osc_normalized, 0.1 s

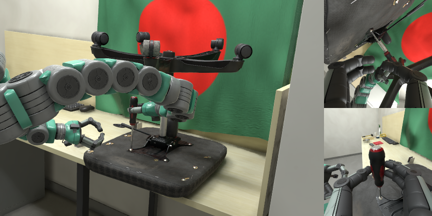R 784 -346 243, 39 88 -25, 91 -41 -2, 25, tips 0 -21 144, 12 21 146, -12 21 145. L 683 -266 156, 75 -65 -13, 57 53 63, 12, tips 0 15 129, 12 -14 130, -12 -14 130. Camera -406 -931 591, 90 36 -25, 39 -92 7

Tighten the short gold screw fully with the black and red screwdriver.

[0.002, 0.008, -0.007, 0.000, 0.000, 0.000, 0.84, 0.000, 0.000, 0.000, 0.000, 0.000, 0.000, 0.000, 0.000, 0.000, 0.000, 0.000, 0.000, 0.000, 0.000, 0.000, 0.80, 0.000, 0.000, 0.000, 0.000, 0.000, 0.000, 0.000, 0.000, 0.000]
